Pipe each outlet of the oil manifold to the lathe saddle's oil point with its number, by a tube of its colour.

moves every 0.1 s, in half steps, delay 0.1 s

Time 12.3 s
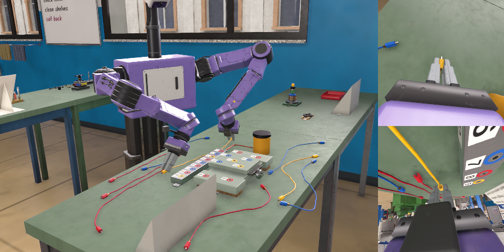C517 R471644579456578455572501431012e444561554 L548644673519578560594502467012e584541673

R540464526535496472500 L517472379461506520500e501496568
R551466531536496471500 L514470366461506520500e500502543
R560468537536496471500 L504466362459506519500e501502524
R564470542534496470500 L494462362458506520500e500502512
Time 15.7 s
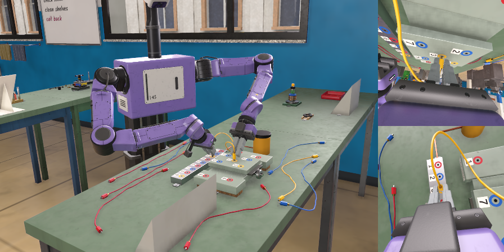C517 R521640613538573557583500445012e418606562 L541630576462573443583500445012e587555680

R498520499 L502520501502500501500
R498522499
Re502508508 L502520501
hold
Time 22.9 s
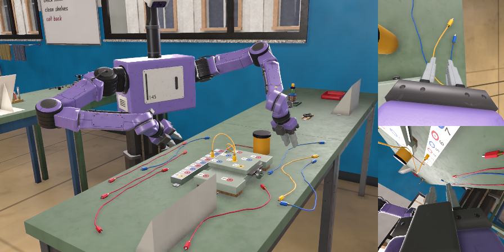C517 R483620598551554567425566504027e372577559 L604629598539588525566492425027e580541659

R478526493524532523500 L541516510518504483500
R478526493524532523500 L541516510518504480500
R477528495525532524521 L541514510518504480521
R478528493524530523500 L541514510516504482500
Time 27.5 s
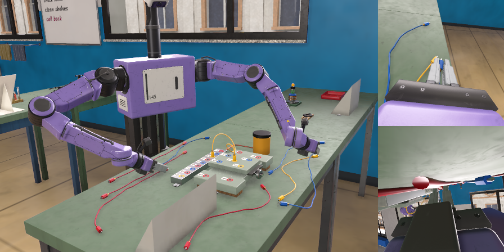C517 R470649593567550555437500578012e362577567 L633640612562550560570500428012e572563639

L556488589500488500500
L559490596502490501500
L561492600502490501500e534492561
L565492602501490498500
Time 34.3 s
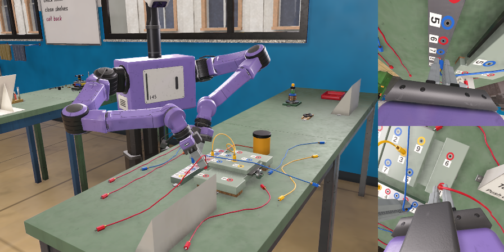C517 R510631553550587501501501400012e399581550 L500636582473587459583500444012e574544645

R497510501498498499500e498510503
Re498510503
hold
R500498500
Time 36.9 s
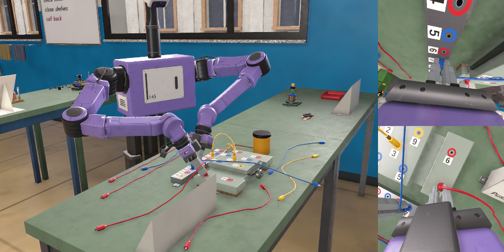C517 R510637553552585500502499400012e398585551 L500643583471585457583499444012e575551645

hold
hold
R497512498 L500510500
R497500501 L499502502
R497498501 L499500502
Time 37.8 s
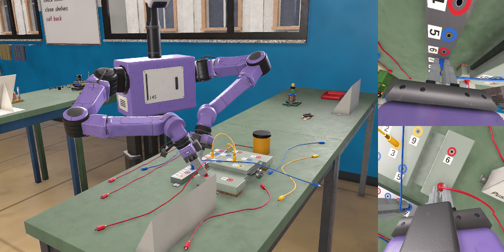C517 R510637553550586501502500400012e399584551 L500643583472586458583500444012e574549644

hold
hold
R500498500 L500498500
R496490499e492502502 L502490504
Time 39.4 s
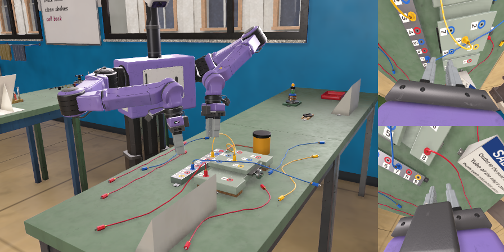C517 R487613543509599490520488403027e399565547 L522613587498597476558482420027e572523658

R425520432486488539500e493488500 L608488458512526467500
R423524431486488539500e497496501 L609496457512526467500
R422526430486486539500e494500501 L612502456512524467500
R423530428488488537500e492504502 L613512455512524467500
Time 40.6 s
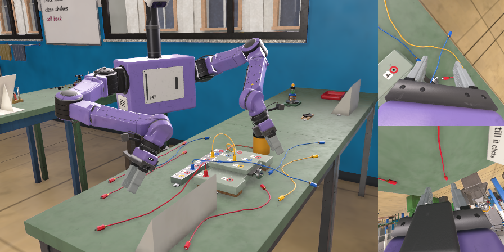C517 R446629504451578461551490415048e395568548 L583623563547587488501485401064e570535644

R433532437486486536500 L599546457509526468500e487554461
R440530442486486536500 L591544459509526468500e486554467
R446526448486488536500 L582540463509526468500e484554466
R455522456488488530500 L570536469507522471500e487552472
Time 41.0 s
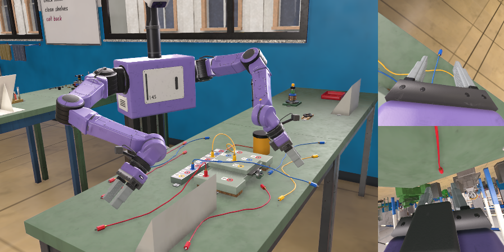C517 R434634492438561451560496420048e395572548 L601631556561578485484494401064e568545637

R463518466490490522500 L557530475505518477500
R477512480494494513500 L534518484
R489504491 L514508493
L503502499498502499500
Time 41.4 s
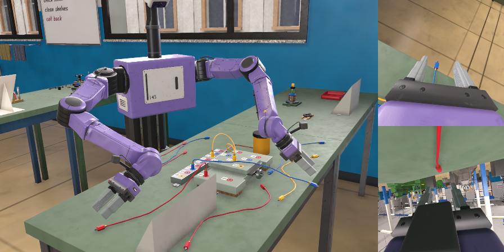C517 R428637486433550444564500423048e396574549 L610636551569570482474501403064e566553633

L499502502
hold
R502504501500500500478 L500502500500502500460
R504522498501500498500 L503516502501512503500
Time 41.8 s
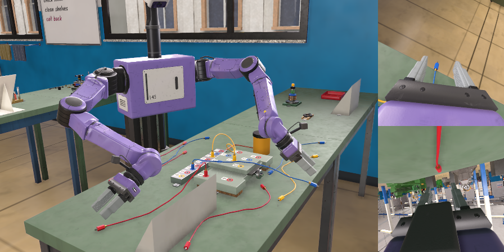C517 R428637486433549444564500423030e396574549 L610636552569570481473500404046e566553633

R507542497 L508532505502524508500
R506548499 L513544509504532512500
R504542501 L512546508504532512500
R502530501 L508544505502522508500
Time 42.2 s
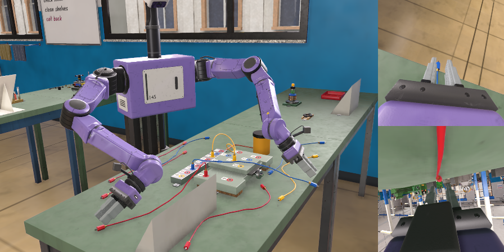C517 R429644486433550445564500423026e399576549 L612642552562574473460500409024e569554636

R502524501 L502538504
R500516500 L500530500
R498510499 L498522499500502500500
L498514499
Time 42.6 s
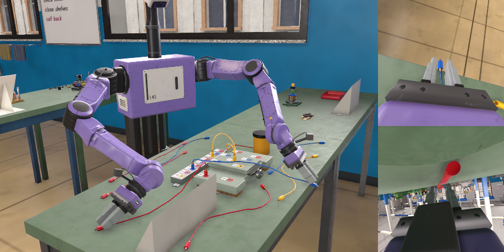C517 R429648486433550445564500423026e401578549 L612649553558575469453499412024e570557638

R499502502 L500510500
hold
hold
R500500500
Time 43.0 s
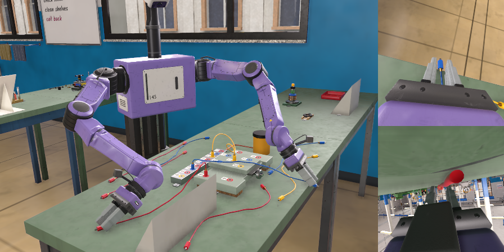C517 R429649486434550444564500423026e401578549 L612650553558575469453500412024e570559637

hold
L499500502
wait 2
R500500500500500500474 L499500502500500500476
hold
L500500500
hold
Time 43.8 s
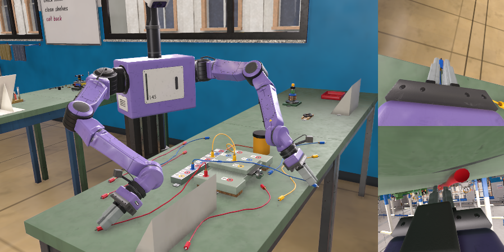C517 R429649486434550445564500423012e401578549 L612650553558575468453500412012e570559637

hold
hold
R500492500504498498500 L500492500499496504500e506502506
R500482500507498493500 L500484500499492509500
R498470499513498487500 L502470501497486515500
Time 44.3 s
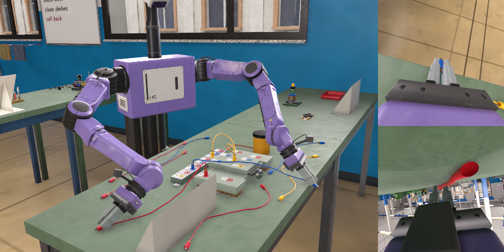C517 R429648486434551445565501424012e401578549 L612650553557576469454499411012e570559637

R501462503518498483500e460476503 L499460502496480521500
R511460517523496479500 L486454510495474526500
R526464534525494476500 L470452516493470529500
R542468553528494475500 L452452526492470531500
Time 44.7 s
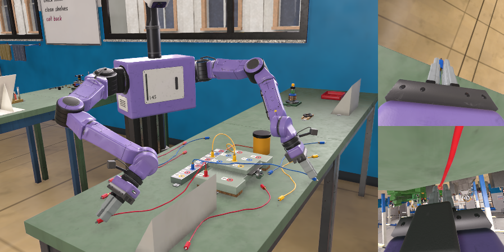C517 R430642487442564450566502425012e394574549 L611643554550582474466491406012e572556639

R552468567529496474500 L441450531493470533500
R560472580529496474500e482484502 L431450536493470533500e521456540
R565472588529496474500e486488503 L424450539494468532500e518456543
R570476594529496474500e494490501 L418450542494468532500e517458544
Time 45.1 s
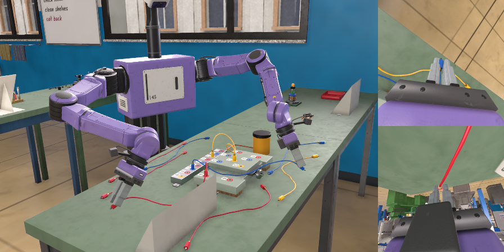C517 R440636500455581461570504428012e389569550 L600634559538590477488481403012e575548646

R572476598529496474500e501488498 L415450542494470532500
R576478600529496474500e504490498 L413450546494470534500
R578478604529494474500e509492497 L412450547494470534500
R580480605531494475500e513494494 L409452548494468534500
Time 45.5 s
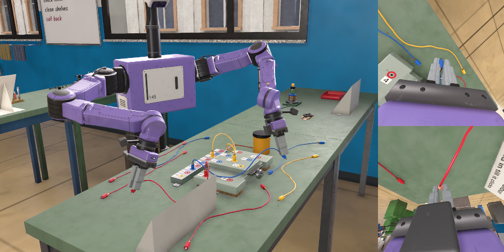C517 R454631520472593478573505432012e388567550 L583623568521595479514476404012e578538657

R581480606529494474500e516494494 L407454547494468532500
R580482605529496474500e520502494 L407456547494468532500
R580482605529496474500e520502494 L408458545494470532500
R578486604531496475500e525508495 L410464546494470534500
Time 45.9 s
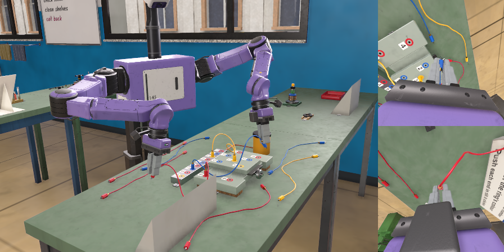C517 R467628536486599492576505435012e390566549 L568616575509597477534476409012e579534664

R576488602529494474500e522510495 L413468546494470534500
R576490600529494474500e521520497 L415474542494468534500
R572494595529494474500 L418484542494468532500
R567498587529496474500 L422498540494468532500
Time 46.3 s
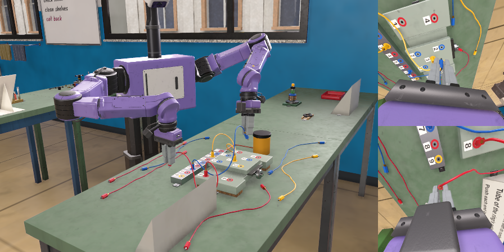C517 R480626555502599510579505439012e394568548 L552610583493596473556481419012e580531673

R562504581529496474500 L428514537493470533500
R552512570530496472500e507542507 L439538532493470533500
R543522555529496474500 L452558526494470532500
R527540532525496476500 L469568515493474529500
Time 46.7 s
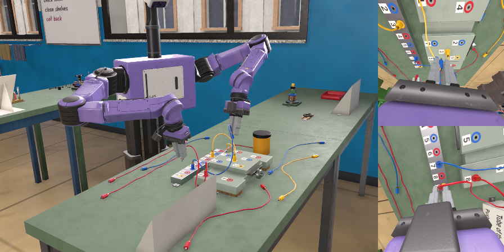C517 R490626569517594528581503442012e397573548 L540614589481592466573490433012e582533679

R513554513521496478500 L486564507494478524500
R502552504515498484500 L496552502495484518500e512536508
R500540500511498490500 L499538502498490511500e508528503
R499522502 L499522502499494504500
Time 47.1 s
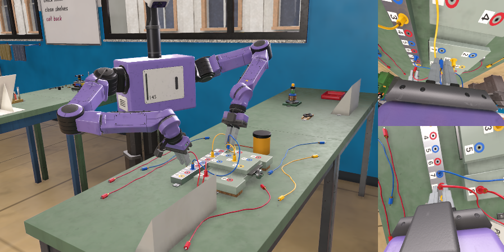C517 R493635572527587541583500444012e394581551 L537625590472587460582500443012e584539681

hold
hold
hold
R500508500 L500508500
R500516500 L502516501
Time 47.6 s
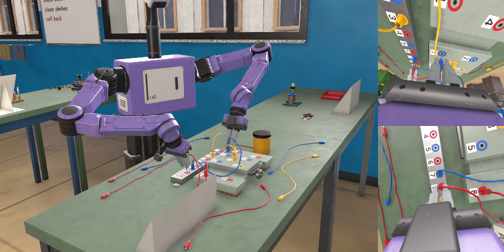C517 R493637572528586542583500444012e394583551 L537627590472587459583500445012e585541681

R500520500 L502520501
R500518500498500499500 L501516498497500501500
R500516500 L500514500
R500514500 L500514500
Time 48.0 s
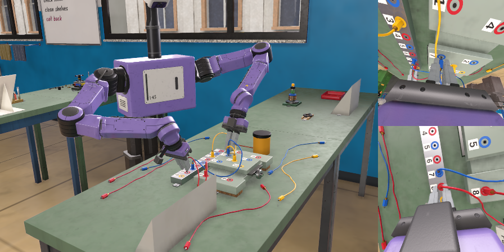C517 R493640572528586542583500444012e394584552 L537630590472587459583500445012e585542680

R500516500 L502520501
R499520497 L502524501
R498520496
R498520496499500504500
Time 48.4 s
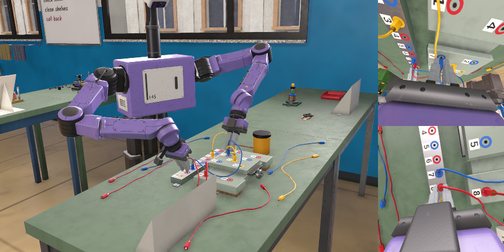C517 R493641572529586541583498444012e394584552 L537630590472585456583499445012e585543680

hold
hold
hold
R497516493
R497520491e501512506
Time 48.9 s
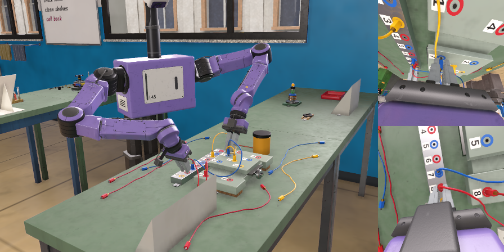C517 R493642572529586542583499444012e394584552 L537630591472585455583499445012e585543681

R497524491e501512506
R497524491
hold
hold
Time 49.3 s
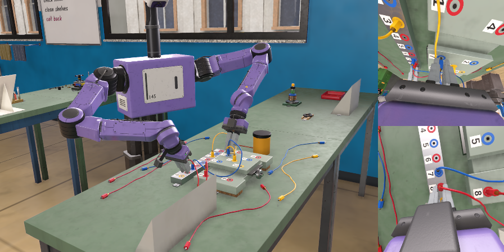C517 R493642572529586542583499444012e394586553 L537630591472585455583499445012e585543680

L500510500
L500502500
L500498500
L498498499
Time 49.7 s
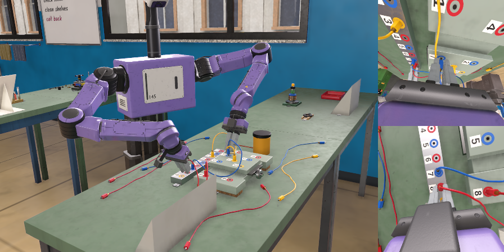C517 R493642572529586543583499444012e394586553 L537630591472586456583499445012e585543680

L499498497503502499500
hold
hold
hold
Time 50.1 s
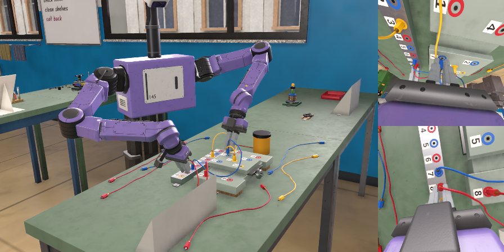C517 R493642572529586543583499445012e394586553 L536630591472587458583500444012e585542679

hold
hold
L502504494
L504504491
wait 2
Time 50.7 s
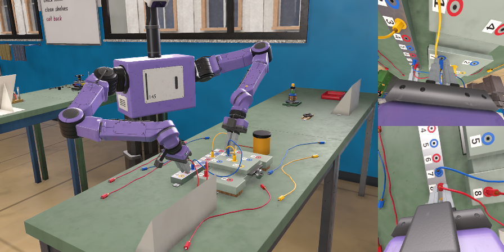C517 R493642572529586543583499445012e394586553 L537630591472587458583500444012e585542679

hold
R498510496
R498500499
R498498499
hold
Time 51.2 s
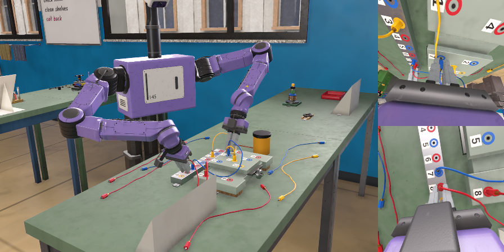C517 R493642572528586542583500444012e394585552 L537630590472587459583500444012e585542679

hold
L498494499
L498488499497498501500
L498488499
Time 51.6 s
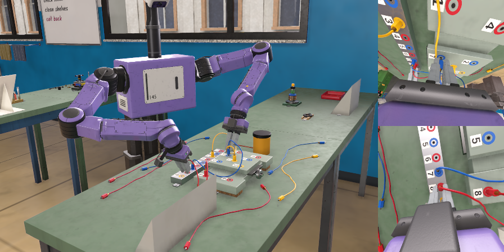C517 R493642572528587541583500444012e394585552 L537629590472587459583500444012e585542679

L499494502
hold
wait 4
L498500503
L497500505
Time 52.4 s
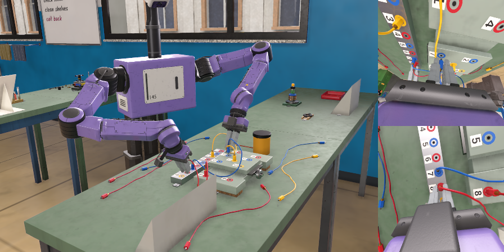C517 R493642572528587541583500444012e394585552 L537628590472586458583500445012e585541680

Le501506506
hold
hold
hold
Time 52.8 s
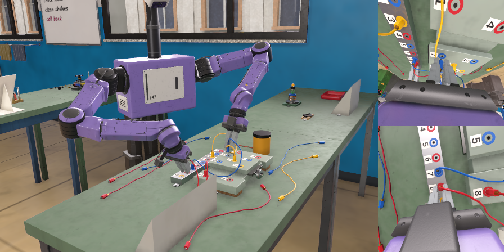C517 R493642572528587541583500444012e394585552 L537628591472586458583500445012e585542681

hold
L502498497
L506498494501500498500
L508500491
L508500491
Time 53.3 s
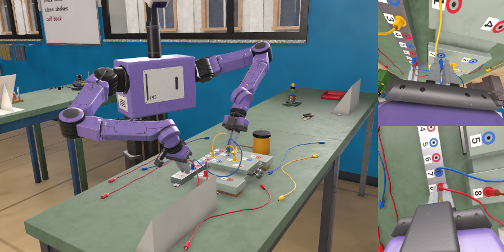C517 R493642572528587541583500444012e394585552 L537628590472586458583500445012e585542681

L506504494
L503506499
L500508500
L500506500
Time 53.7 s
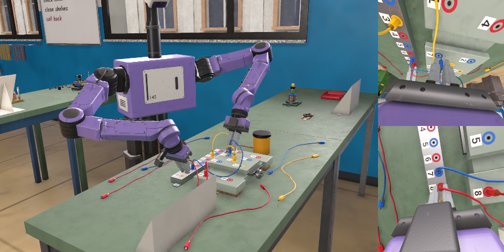C517 R493642572528587541583500444012e394585552 L538629590473587458583500445012e585542680

L500506500
hold
L499504502
L498504499
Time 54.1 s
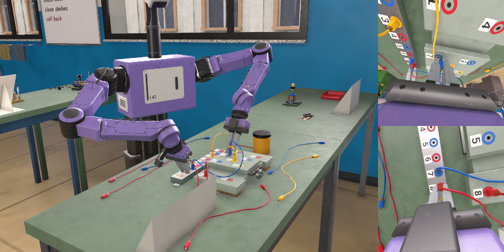C517 R493642572528587541583500444012e394585552 L539630590473587458583500445012e585542679

L498506499
R500500500 L500500500
hold
hold
hold
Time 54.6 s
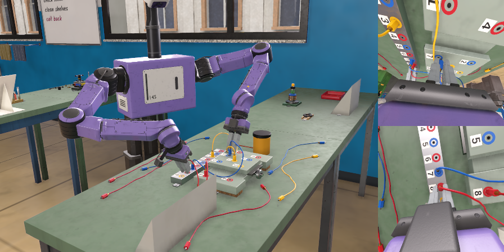C517 R493642572528587541583500444012e394585552 L538630590473587458583500445012e585542679

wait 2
L498496499502502501500
L497492501
L493492503
L490494508
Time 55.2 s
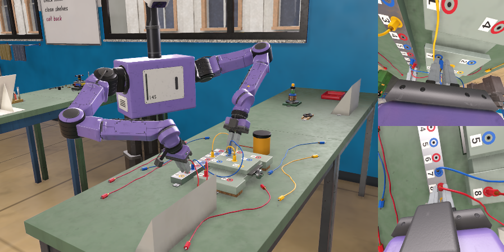C517 R493642572528587541583500444012e394585552 L538630590472587459583500444012e585542679

L490498508
hold
hold
hold
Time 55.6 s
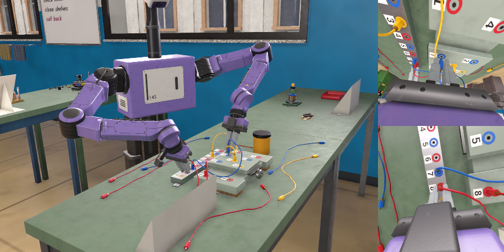C517 R493642572528587541583500444012e394585552 L537629591472587459583500444012e585542680

L500504500
L500510500498500499500
L500516500
L500516500
L502518501
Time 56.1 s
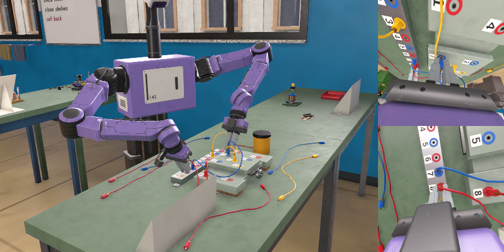C517 R493642572528587541583500444012e394585552 L537630591472587458583500444012e585542679

L502522501
L502524501
hold
hold
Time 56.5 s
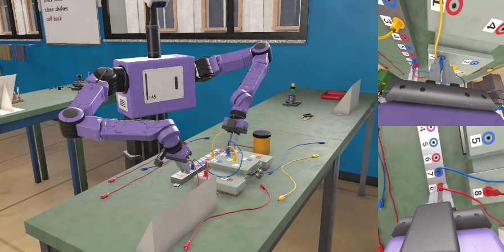C517 R493642572528587541583499444012e394585552 L537630591472585456583499444012e585543680

L503522502506500499500
hold
hold
L505520503
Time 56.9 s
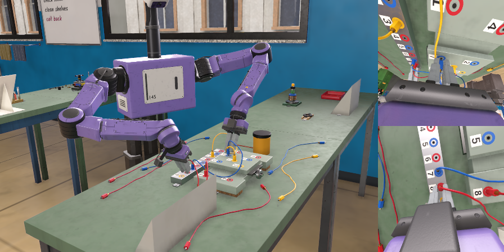C517 R493642572528587541583499444012e394585552 L537631590471585456583499444012e585543680

L507520504
hold
hold
hold
